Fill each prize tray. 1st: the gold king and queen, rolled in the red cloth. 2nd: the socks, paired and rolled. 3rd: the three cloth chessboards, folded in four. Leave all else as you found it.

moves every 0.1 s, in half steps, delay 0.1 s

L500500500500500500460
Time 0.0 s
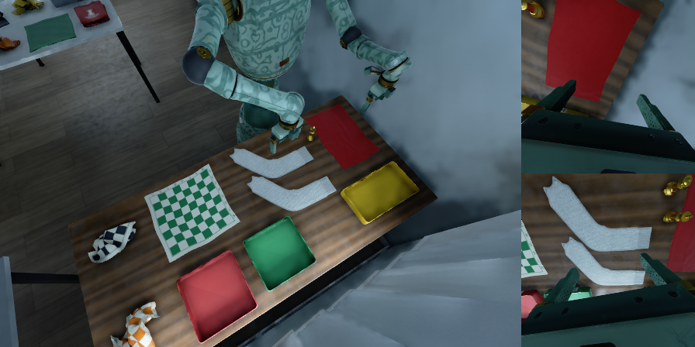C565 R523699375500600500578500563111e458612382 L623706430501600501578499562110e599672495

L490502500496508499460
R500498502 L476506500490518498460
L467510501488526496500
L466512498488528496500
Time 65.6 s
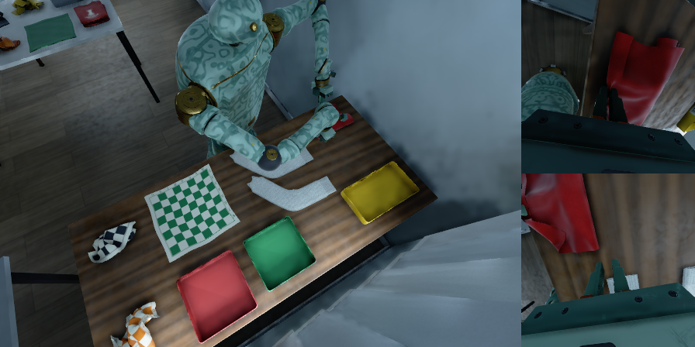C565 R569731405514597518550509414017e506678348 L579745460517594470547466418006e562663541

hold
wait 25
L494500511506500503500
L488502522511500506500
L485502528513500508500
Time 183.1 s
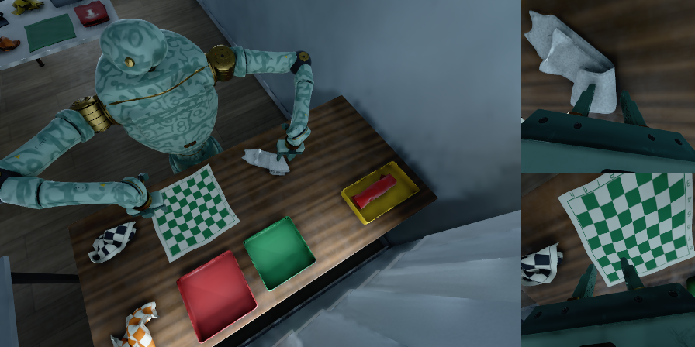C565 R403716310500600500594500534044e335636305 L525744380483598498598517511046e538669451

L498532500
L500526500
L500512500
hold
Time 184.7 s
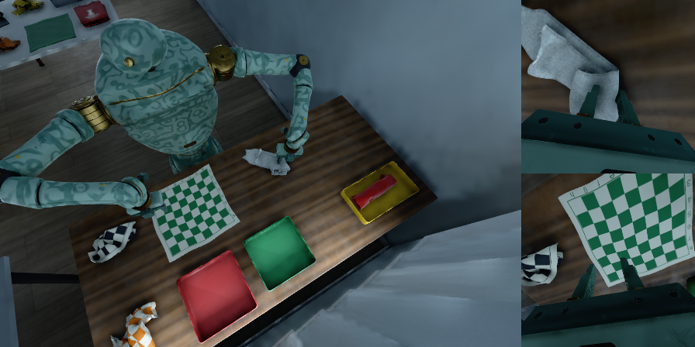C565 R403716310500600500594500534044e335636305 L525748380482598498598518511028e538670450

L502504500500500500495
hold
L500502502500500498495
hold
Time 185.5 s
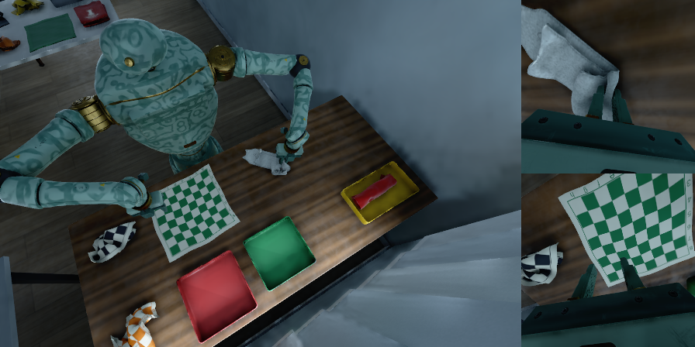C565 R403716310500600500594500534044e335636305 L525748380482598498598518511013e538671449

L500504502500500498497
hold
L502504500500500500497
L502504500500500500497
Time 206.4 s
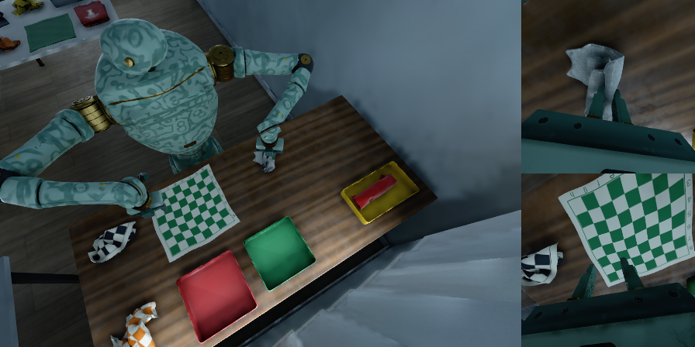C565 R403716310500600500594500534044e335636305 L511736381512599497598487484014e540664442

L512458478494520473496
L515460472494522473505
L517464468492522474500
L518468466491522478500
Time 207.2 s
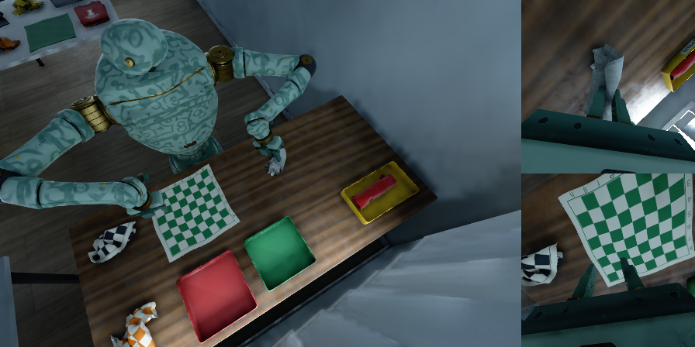C565 R403716310500600500594500534044e335636305 L517721367540588476577453457013e540660436

L520478455488530486500
L520480453488530486500
L520482453490530486500
L521484449490530486500
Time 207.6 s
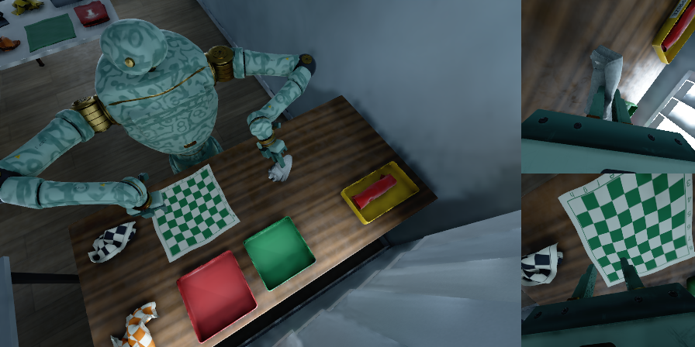C565 R403716310500600500594500534044e334636305 L522717357541582461561443445013e540661437

L520486451490528488500
L511492469493518493500
L504496488
hold
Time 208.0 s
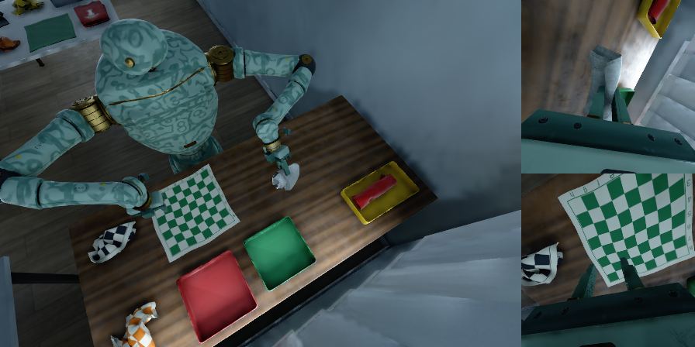C565 R403716310500600500594500534044e334636305 L525715349540577450548437440013e540661437

hold
hold
hold
hold
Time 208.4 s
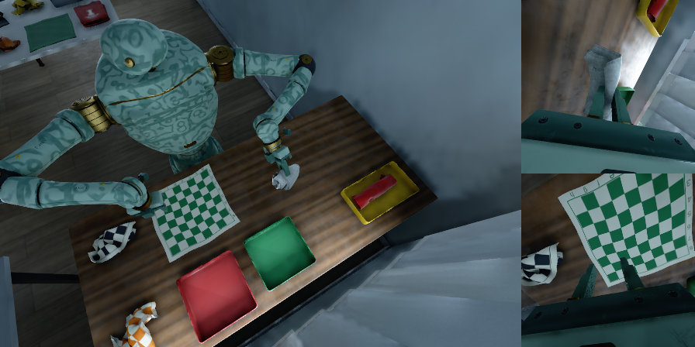C565 R403716310500600500594500534044e334636305 L525715349540577450548436440013e540661437

hold
hold
hold
hold
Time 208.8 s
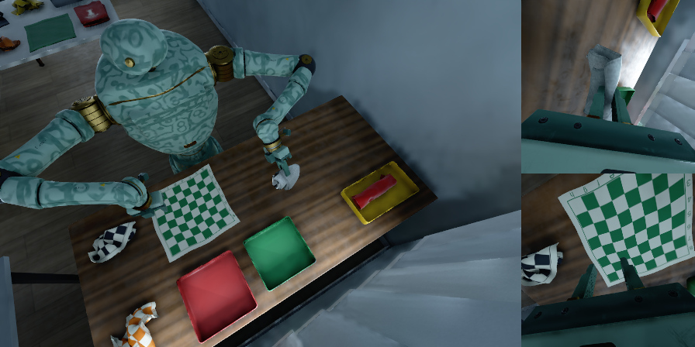C565 R403716310500600500594500534044e335636305 L525715349540577450548436440013e540661437

hold
hold
hold
hold
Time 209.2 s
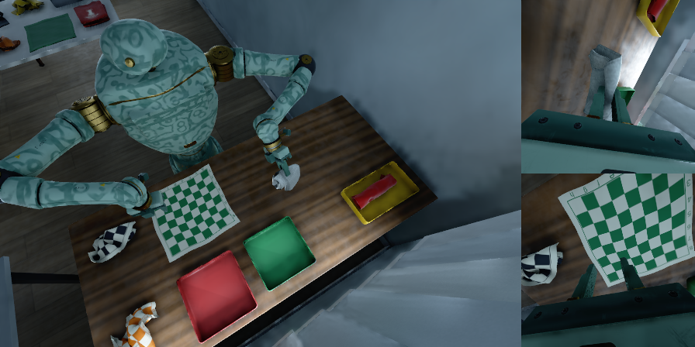C565 R403716310500600500594500534044e335636305 L525715349540577450548436440013e540661437

hold
hold
hold
hold
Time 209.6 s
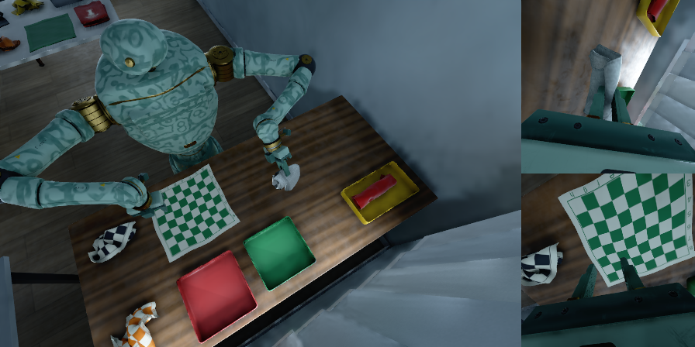C565 R403716310500600500594500534044e335636305 L525715349540577450548436440013e540661437

hold
hold
hold
hold
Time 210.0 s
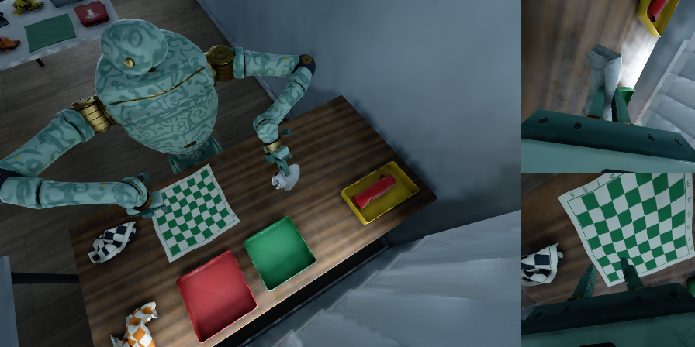C565 R403716310500600500594500534044e335636305 L525715349540577450548436440013e540661437

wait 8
B502496500
B506486500
B511473500
B516462500
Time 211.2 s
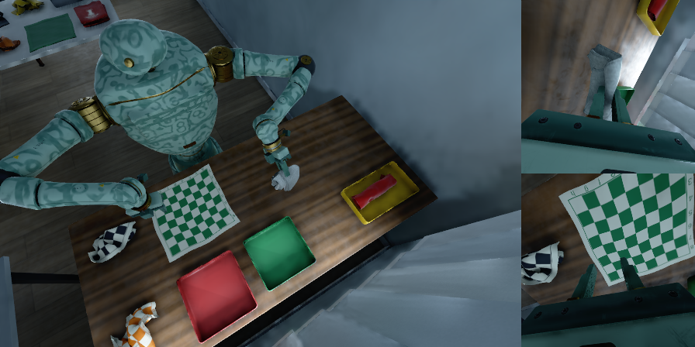C565 R402716308500600500594500534044e333636303 L524715347539577450548436440013e539661435

B520455500
L498498500 B520453500
B518457500
B514467500
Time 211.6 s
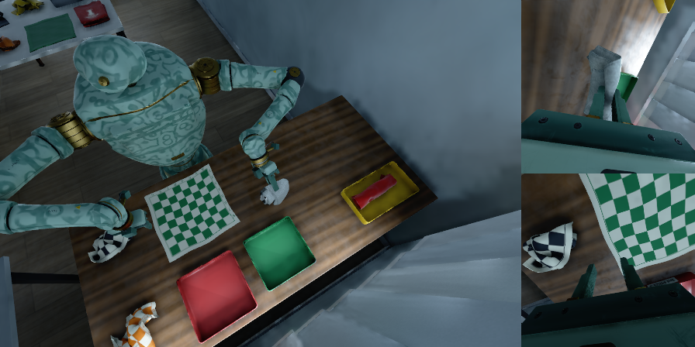C565 R388716289500600500594500534044e318636283 L510715329540577450548436440013e524661416

B509480500
hold
L503500505498502500500
hold
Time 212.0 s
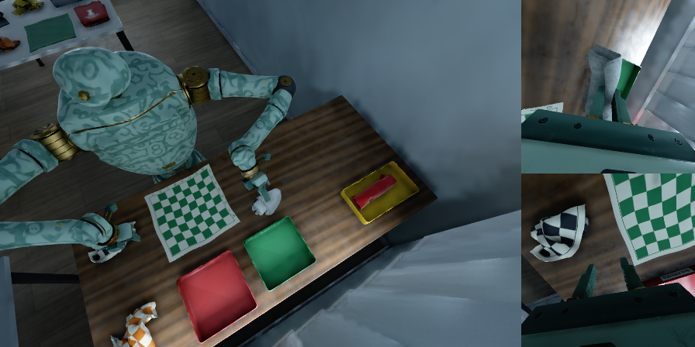C565 R383716283500600500594500534044e315636279 L505715322540577450548436440013e521661411

hold
hold
hold
hold
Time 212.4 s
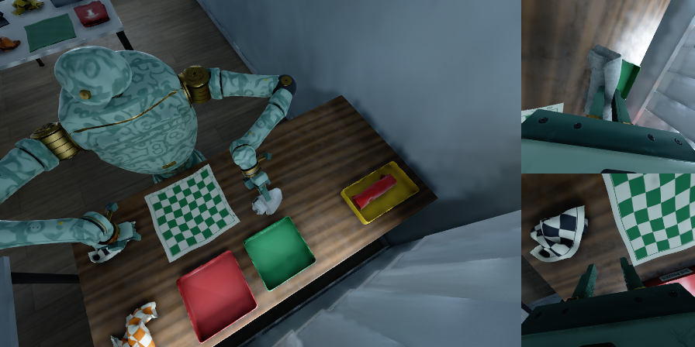C565 R383716283500600500594500534044e315636279 L505715322540577450547436440013e521661411

hold
hold
hold
hold
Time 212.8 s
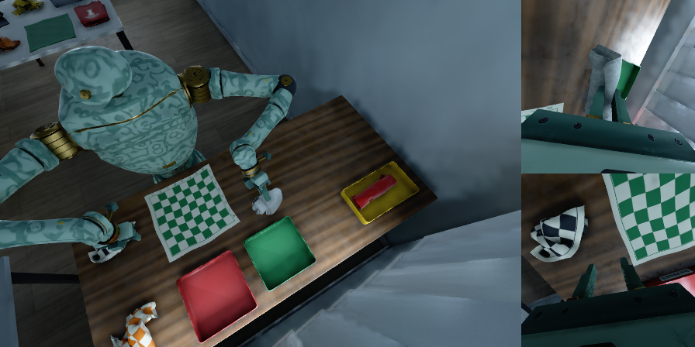C565 R383716283500600500594500534044e315636279 L505715322540577450548436440013e521661411

hold
L496474477498506498500
L493452454496510497500
L495452442496512497500
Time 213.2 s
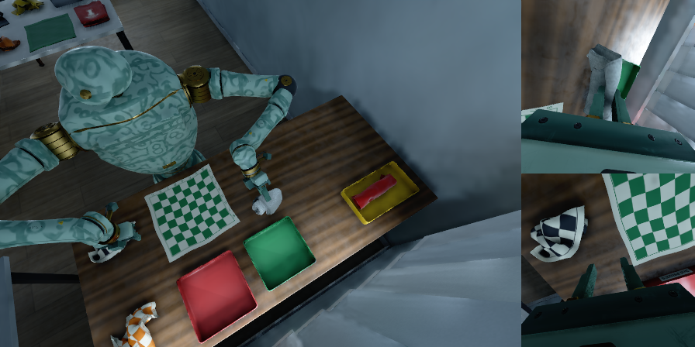C565 R383716284500600500594500534044e315636279 L505713321539576448546435439013e521661410

L500460441496512497500
L503476444498510498500
L508490442498508500500
L512500441500506500500
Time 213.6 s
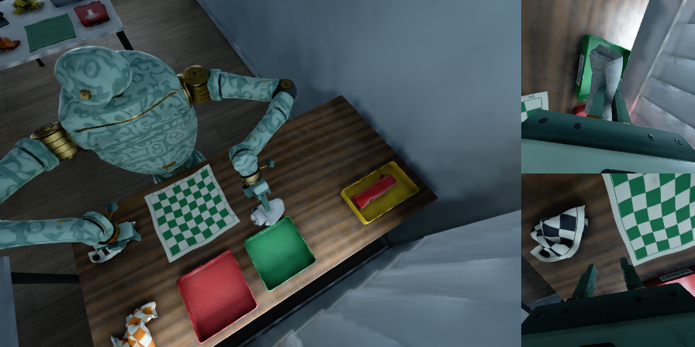C565 R383716284500600500594500534044e315636279 L505705308536575445540434437013e520658402

L514502440500504500500
L517506438500502500500
L521510437500502500500
L523518435502504500500e484504449
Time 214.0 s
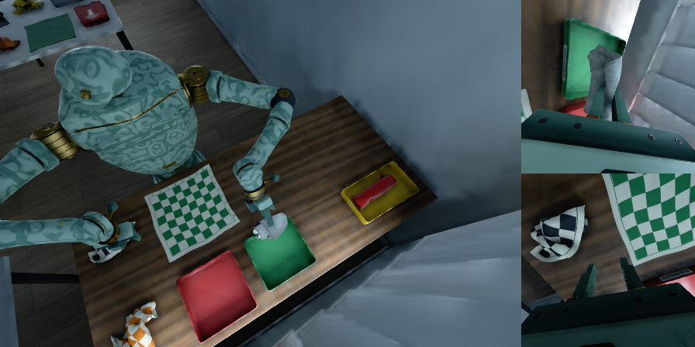C565 R383716283500600500594500534044e315636279 L509706293533576444539435435013e518660389

L524522439
L516514462
hold
L500498500
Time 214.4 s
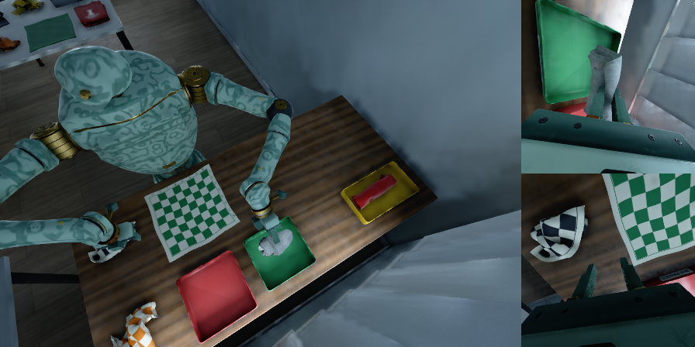C565 R383716283500600500594500534044e315636279 L513710283532577445539436434013e515661382

hold
hold
hold
hold
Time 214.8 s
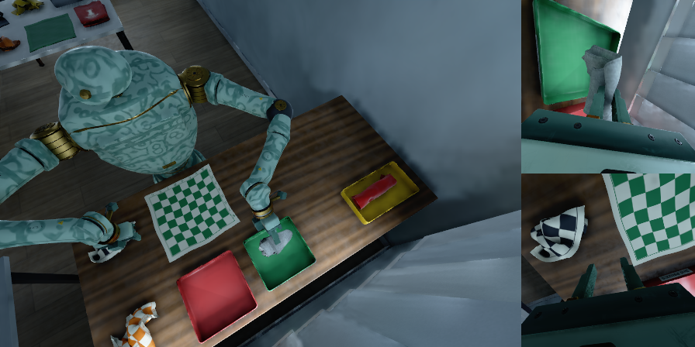C565 R383716283500600500594500534044e315636279 L513710282532576444538435434013e515661382

hold
hold
hold
hold
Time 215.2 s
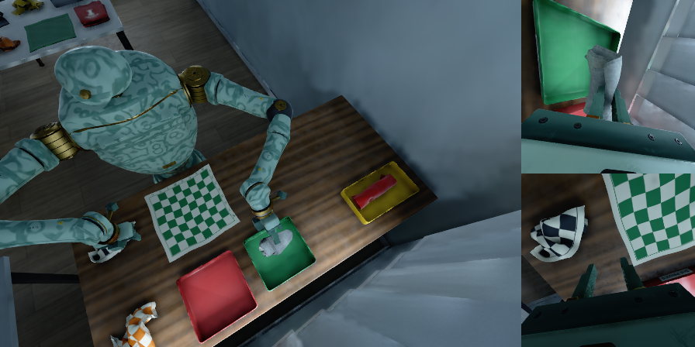C565 R383716283500600500594500534044e315636279 L513710282532576444538435434013e515661382

hold
hold
hold
hold
